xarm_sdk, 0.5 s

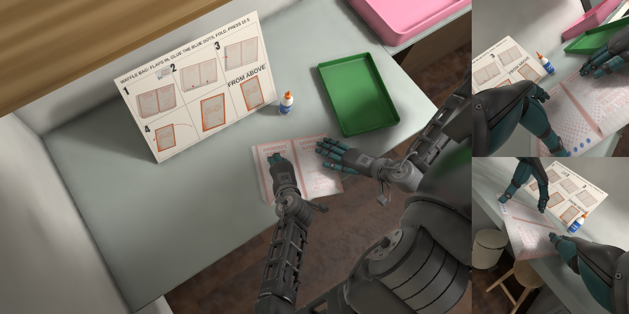R 217 -74 848, 19 0 -98, 98 4 19, 29, tips 55 104 74, 27 144 97, 4 153 102, -18 145 98. L 332 84 900, 15 -11 -98, -73 65 -18, 96, tips 14 14 122, 21 -105 124, 4 -106 125, -12 -106 122. Base. Camera 195 457 2070, 23 -27 -94, -76 -65 0
right.set_servo_cartesian([217.3, -74.0, 848.1, 168.8, 0.6, 92.3])
right.set_gripper_position(260)
right.move_thumb(55.3, 103.9, 74.3)
right.move_index(27.0, 143.9, 96.6)
right.move_middle(4.1, 152.8, 102.5)
right.move_ring(-17.7, 144.9, 97.8)
left.set_servo_cartesian([332.1, 84.0, 900.2, -169.5, 0.9, -131.5])
left.set_gripper_position(850)
left.move_thumb(14.0, 14.0, 121.8)
left.move_index(20.9, -105.4, 124.3)
left.move_middle(3.8, -106.5, 125.3)
left.move_ring(-12.5, -106.4, 122.0)
base.move(0.0, 0.0, 0.0)

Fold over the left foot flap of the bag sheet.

right.set_servo_cartesian([211.7, -75.2, 841.3, 171.5, 0.5, 92.3])
right.set_gripper_position(128)
right.move_thumb(55.4, 103.9, 74.3)
right.move_index(26.9, 143.6, 96.4)
right.move_middle(4.8, 134.2, 118.1)
right.move_ring(-17.7, 144.8, 97.9)
left.set_servo_cartesian([328.8, 88.7, 885.2, -168.7, 1.1, -131.3])
left.set_gripper_position(793)
left.move_thumb(15.9, 8.3, 123.7)
left.move_middle(3.7, -106.3, 125.3)
base.move(0.0, 0.1, 0.0)
